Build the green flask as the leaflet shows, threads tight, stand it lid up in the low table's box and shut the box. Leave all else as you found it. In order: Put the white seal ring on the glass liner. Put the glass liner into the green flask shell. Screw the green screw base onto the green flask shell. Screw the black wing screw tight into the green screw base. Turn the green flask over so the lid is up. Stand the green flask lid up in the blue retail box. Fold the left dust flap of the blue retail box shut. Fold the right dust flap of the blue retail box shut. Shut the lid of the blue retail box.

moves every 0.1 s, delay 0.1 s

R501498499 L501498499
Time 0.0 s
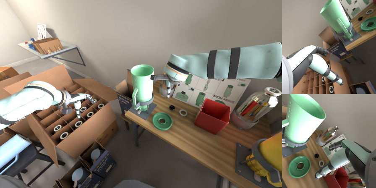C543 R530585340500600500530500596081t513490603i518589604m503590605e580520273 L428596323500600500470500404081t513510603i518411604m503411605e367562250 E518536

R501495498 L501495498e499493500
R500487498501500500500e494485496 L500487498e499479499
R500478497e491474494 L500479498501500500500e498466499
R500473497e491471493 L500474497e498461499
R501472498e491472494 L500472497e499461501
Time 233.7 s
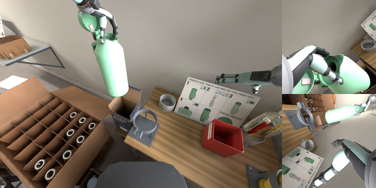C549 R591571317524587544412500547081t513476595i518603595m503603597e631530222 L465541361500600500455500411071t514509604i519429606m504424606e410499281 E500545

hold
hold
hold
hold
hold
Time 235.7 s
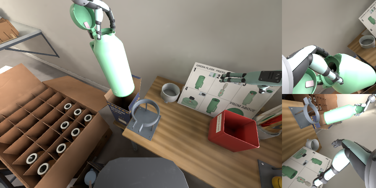C553 R591571308523587543412500547081t513476595i518603595m503603597e627519213 L465542352500600499455499411070t513509604i516429606m503424606e401508280 E500545

R500517499e494512502 L499515498e497527508
R500518498e493511502 L499515497e496528509
R499516497e492510501 L500514497t499459501e497527509
R499514497e490508501 L500512497e498527509
R500511497e488507500 L499508497501500500500e498526509
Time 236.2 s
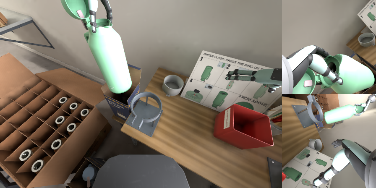C557 R591567300523587543412501547081t513476595i518603595m503603597e622510204 L465537344500600499455500411071t512510603i516429606m503424606e398510277 E500545

Re488501500 L499501496e499519507
R499499498501500500500 Le500508503
hold
L500496497
R501500498
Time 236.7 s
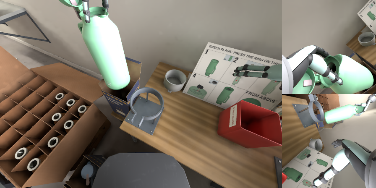C558 R591563297524587544412500547081t513476595i518603595m503603597e618505200 L465533340501600500455500411070t511510603i516429606m503424606e398510276 E500545

hold
L500500500
L501501498
L503504497501500501500
L505508497501500502500
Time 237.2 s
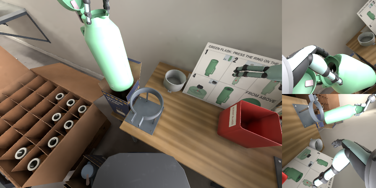C558 R591563297523587544412500547081t513476595i518603595m503603597e618505200 L466534340500600500455500411070t511510603i516429606m503424606e398510276 E500545

L507511496501500502500
L508513496501500502500
L508514497501500502500
L507514497501500502500
L505513497
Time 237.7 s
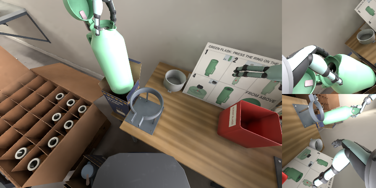C558 R591563297523587544412500547081t513476595i518603595m503603597e618505200 L470542339496600502455500411070t511509603i516429605m503424606e399512278 E500545

L503511497
L501509497
L500506498
L499501499
L499498498
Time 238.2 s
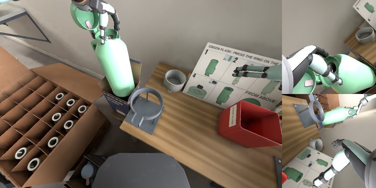C558 R591563297523587544412500547081t513476595i518603595m503603597e618505200 L471549339496600502455500411070t511510603i516429605m503424606e399514279 E500545

hold
hold
hold
L499497499501500501500
L498498499502500503500
L497500499502500503500t501459502i501528494
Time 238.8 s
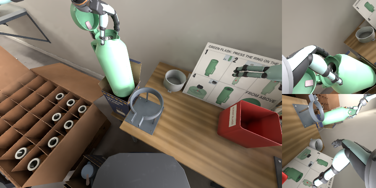C558 R591563297523587544412500547081t513476595i518603595m503603597e618505200 L471549339495600503455500411070t511510603i516429605m503424606e398515279 E500545

L497504499501500503500
L498508498501500502500
L499511498
L499513499
L499513499
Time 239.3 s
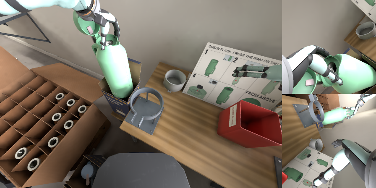C558 R591563297523587544412500547081t513476595i518603595m503603597e618505200 L470556339492600505455501411071t511510603i519430606m504424606e398517279 E500545

L499512498t502459502
L500511498
L500507498
L499504498500500501500
Lt503459502
